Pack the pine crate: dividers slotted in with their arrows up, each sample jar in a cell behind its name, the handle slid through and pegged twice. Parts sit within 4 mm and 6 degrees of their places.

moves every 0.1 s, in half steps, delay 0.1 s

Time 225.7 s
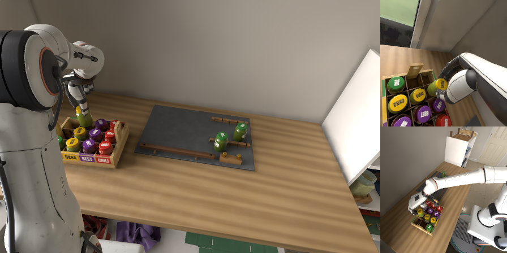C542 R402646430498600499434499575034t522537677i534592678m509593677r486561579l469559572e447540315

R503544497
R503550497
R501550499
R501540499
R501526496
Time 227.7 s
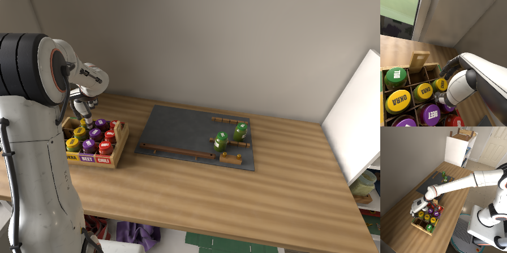C542 R402662430497600499435499576059t521525676i534606678m509606678r486557584l469557575e446544322

Rr500500503l501498504
R501494499r500500503
R501476499r500500503l500500502
R501454499r500500503l500501502
R503432497r500500503
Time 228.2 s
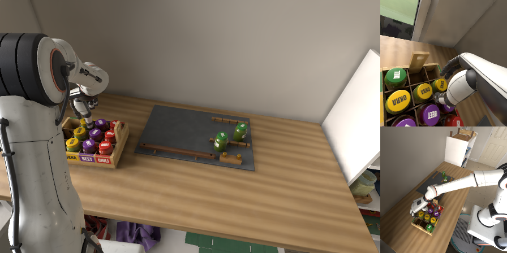C542 R402660430497600499434499576060t521526677i534607678m509607678r486557591l470554582e446543321

R507418496500502500500l500501502
R524416495500508500500
R547422494499516499500
R573444492497526500500
R592466490497532500500
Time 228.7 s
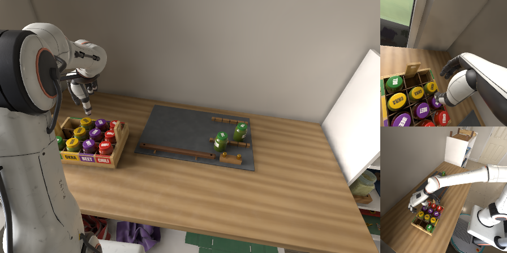C542 R407640429497600500439498580060t521526677i534607678m509607678r486557593l469556584e448539311

R602484488499536499500
R604492488500536497500
R606496490500538497500
R606496490499538499500
R604496488497536497500
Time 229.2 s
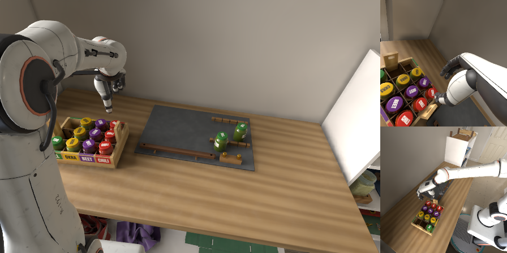C542 R434635427497600501469498595060t521526677i534607678m509607678r486557594l469556585e453536300

R604496488498536496500
R604496488498538496500
R604496488498538496500
R603496490498536496500
R604498491498538496500
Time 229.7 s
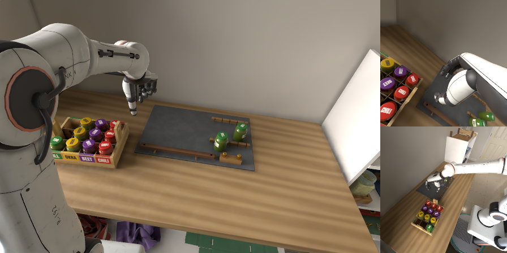C542 R462634425497600500504500600060t521526677i534607678m509607678r486557594l469556585e455535295

R604498491498538496500
R603496490498536496500
R604496488498536496500
R604496488500538494500
R604496488498538496500
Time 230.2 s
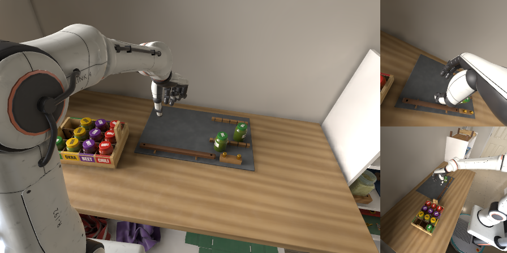C542 R490633424497600501538501593060t521526677i534607678m509607678r486557594l469556585e457535296

R603496490498538496500
R604498491498538496500
R603502490498536496500
R604512488500534497500
R604526488500530497500
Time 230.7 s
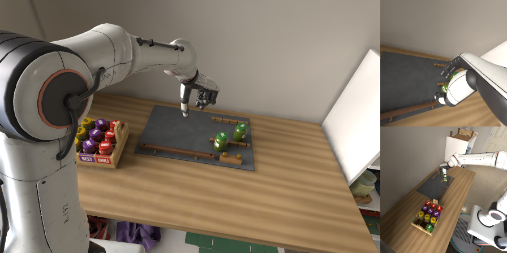C542 R518632422498600500568501574060t521526677i534607678m509607678r486557594l469556585e462537302

R594548490498522496500
R585566492498514496500
R570578492
R559578492
R542566493
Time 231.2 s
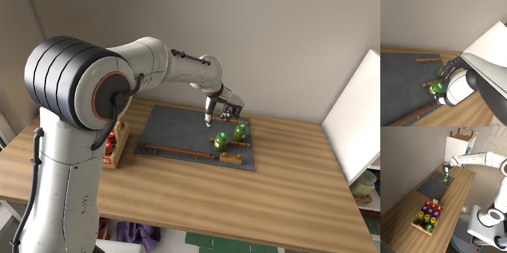C542 R542646420499600500579501561060t521526677i534607678m509607678r486557594l469556585e472542313

R530546495
R515524495
R504508496501502499500
hold
R499498499
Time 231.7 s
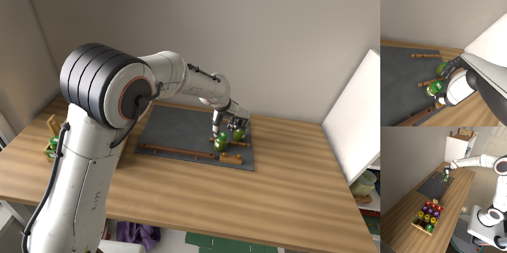C542 R550656419499600500580501560060t521526677i534607678m509607678r486557594l469556585e477545318

hold
R499498499
R496498499
hold
hold
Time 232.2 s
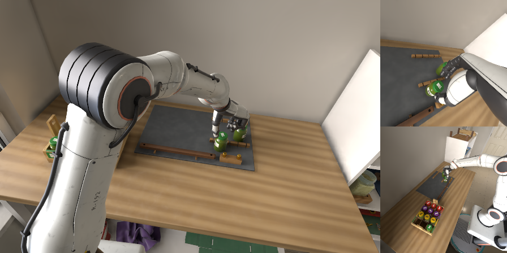C542 R549656420499600500580500560060t521526677i534607678m509607678r486557594l469556585e477545318

hold
R499510499t500505500i500494500m500495500
R499522499
R497528497t500505500i500494500m500495500
R499522499t500504500i500494500m500495500
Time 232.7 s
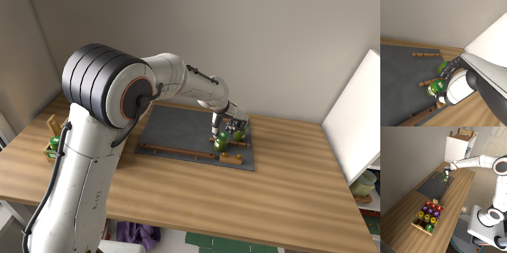C542 R549660420499600500580500560051t522530677i533602678m509603678r486557594l469556585e477546319

R499512499t500504500i500494500m500495500
Rt500504500i500494500m500495500
Rt500504500i500494500m500495500
Rt500504500i500494500m500495500
Rt500501500i500498500m499500500
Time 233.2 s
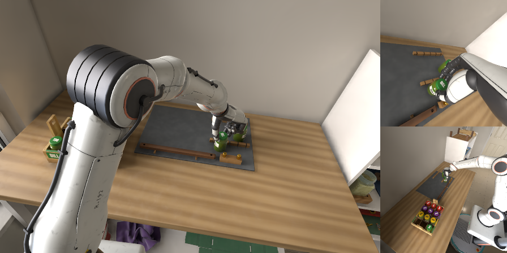C542 R549662420499600500580500560038t522535677i534594679m509595678r486557594l469556585e478546320

Rt500511497i499495498m500497498r500500498l501500498
Rt501522495i499490497m500492497r500500496l501501496
Rt502528492i498486496m500488496r500500496
Ri498486496r500500496l501501496
R499496499t503527492i498485495m499487495r500500496l501501497
R499484499r500500496l501501497
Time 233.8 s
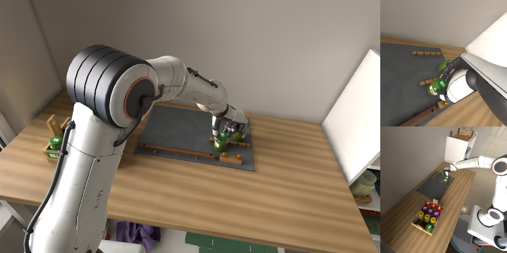C542 R549662420499600500580500560034t521538676i534592678m509595677r486557589l470557580e478546320

R500466497r500501496l500501497
R500448497
R499434499i497485496m500487496r499501496l500501497
R500418500
R499410499r499501497l500501497
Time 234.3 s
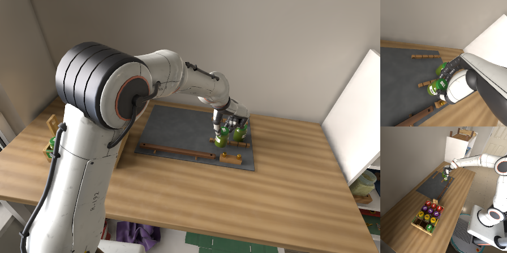C542 R549653420500600501580500560034t521537676i534592678m509594677r486558583l470558575e476544316

R491406497500498500500
R477410498r500502498
R452422499500496500500
R425442498
R407464497499494501500
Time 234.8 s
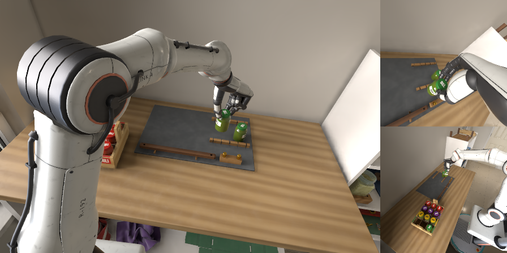C542 R544630419500600501579499561034t521538676i534592678m509594678r486560580l469559572e470539308

R397484496499492501500
R392494498499492501500
R391494496499492501500
R391494496499492501500
R394496496499492501500
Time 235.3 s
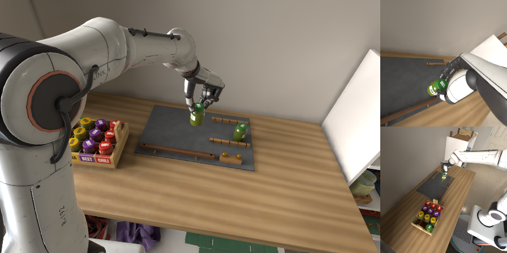C542 R516625419500600501575499566034t521538676i534592678m509594678r486560580l469559572e459535298

R394496496499492501500
R392496498500494503500
R392494498500494503500t504527492r499501499
R392494498497492503500
R392496498497492503500
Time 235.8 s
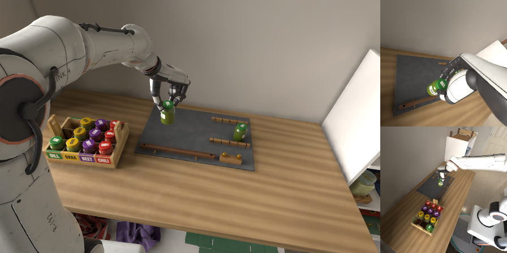C542 R487624418501600501571498571034t521538676i534592678m509594678r486560579l469559572e454534291

R392496498500492503500
R392496498500492503500
R392494498499492501500
R392496498497492503500
R392496498499492504500
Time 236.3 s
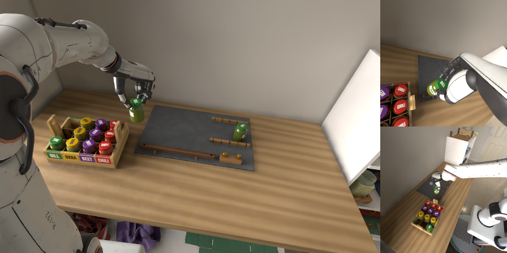C542 R458623417501600501566499575034t522537676i534592678m509594678r485561579l469559572e452534288

R394496499500492503500
R392496498499492501500
R395496498499492501500
R395494498500492503500
R395500498500492503500
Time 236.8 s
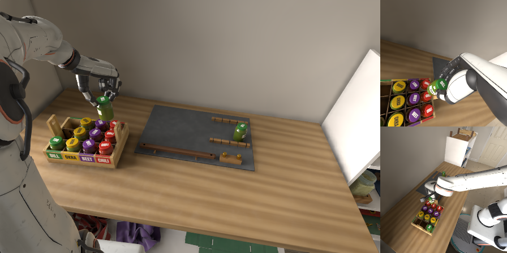C542 R428622416501600501560499580034t522537676i534592678m509594678r485561579l469559572e449534292

R395508498499492504500
R400524499497494503500
R405540499499496501500
R416554498
R431556498
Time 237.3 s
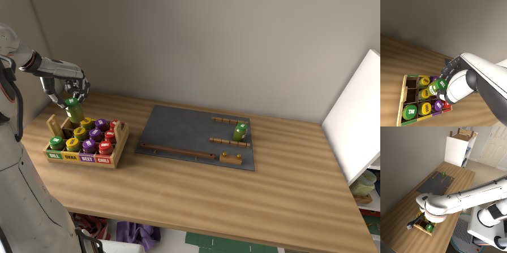C542 R400627415501600500556500583034t522537676i534592678m509594678r485561579l469559572e440537301

R448548497
R465534497
R483516498
hold
hold
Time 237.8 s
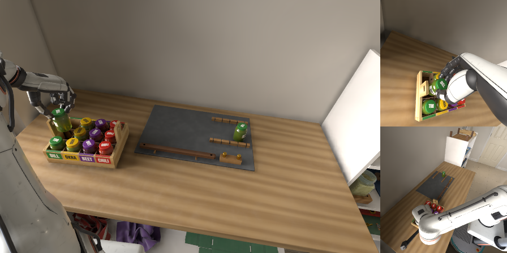C542 R387639415500600500556500583034t522537676i534592678m509594678r485561579l469559572e432540307

hold
hold
hold
R504496498
hold
R504498498t502527492r500501500
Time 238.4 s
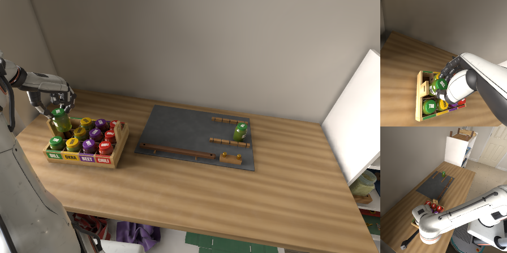C542 R387639415500600500556500583034t522537676i534592678m509594678r485561579l469559572e433540307

R503498497
hold
hold
R499512499
R494528500501500499500
R493536499
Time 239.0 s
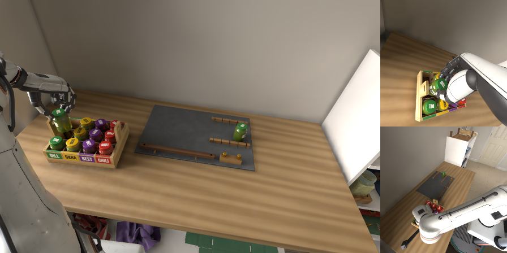C542 R387640415500600500556500583034t522537676i534592678m509594678r486561579l469559572e432540308

R493534499500498497500
R499538499
R501544499
R503550497
R501552499
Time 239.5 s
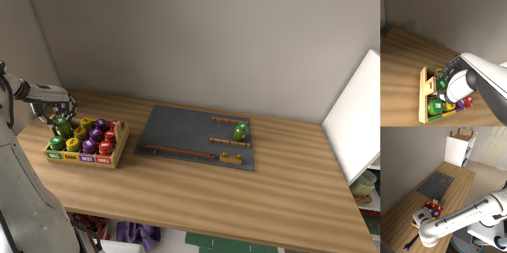C542 R385652415502600500555499583034t522537676i534592678m509594678r486561579l469559572e428543312

R501540499
R503526497
R503510497
hold
hold
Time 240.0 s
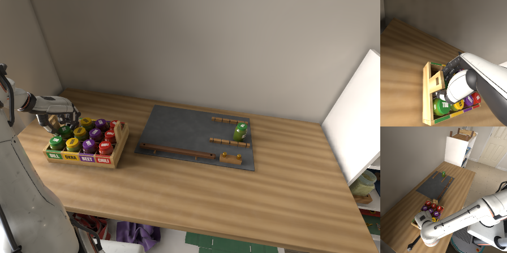C542 R385662415502600500555499583034t522537676i534592678m509594678r486561579l469559572e426545315

Rt501520495i498488497m500490497
Rt500507499i499496499m500497499
Rt500499500i500501500m500501500l500500501
Rt500499500i500501500m500501500l500500501
Rt500499500i500502500m500502500l501500500
Rt500498500i500502500m500502500l501500500
Rt500495500i500507500m500505500r500499502l501499501
Rt500489500i500512500m500510500r500500505l500499502
Rt500492500r500499506l501496505
Rt500496500r500499504l501497508
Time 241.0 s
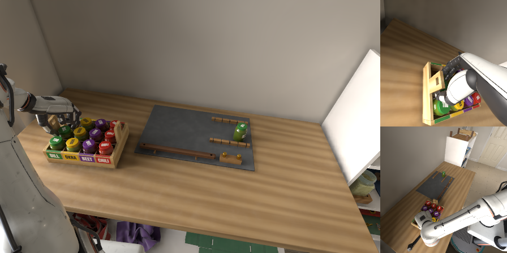C542 R385662415502600500555499583051t522530677i534602679m509602678r486561582l469559574e426545315

Rr500496506
R501498499r500498507l501500505
R501496499r500498505
R501478499r500500503l501500502
R501454499r500500502
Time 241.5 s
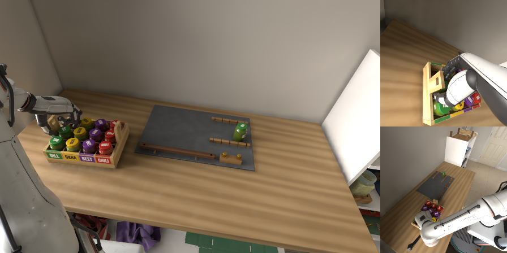C542 R385662415502600500555499583060t522525677i534607679m509607678r486557592l470555583e426545315

R503430497l500500501
R508418497500502500500
R524416501
R545424504499502501500
R574444506499504501500
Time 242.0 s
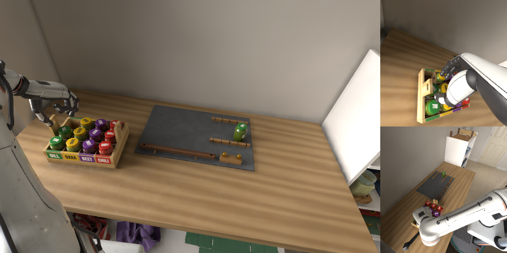C542 R387644415501600500556499583060t522525677i534607679m509607678r486557594l469555584e431541309

R598466507500506500500
R606484507500506500500
R608492508500506500500
R609494509501506499500
R609496509500506497500
